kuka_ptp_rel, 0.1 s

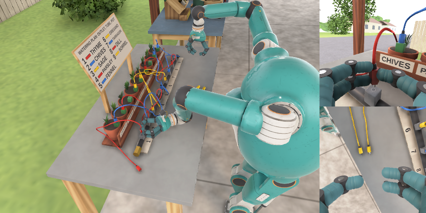R joints 51 103 -29 112 107 -93 50, 370 -423 225, 1 1 -100, 94 -35 0, 26, tips 0 -22 129, 12 21 131, -12 21 130. L joints 106 0 -133 76 -131 106 63, 566 79 86, 81 58 0, 58 -81 1, 6, tips 0 14 130, 12 -8 130, -12 -10 130. Torso joints 470. Base. Camera 198 843 933, 25 -72 -65, -96 -25 -8

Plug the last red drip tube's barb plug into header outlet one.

R: GRIP(26.2)
L: PTP_REL {A1 0.01, A2 -0.05, A3 -0.15, A4 -0.15, A5 0.10, A6 -0.27, A7 -0.76}
L: GRIP(0.0)
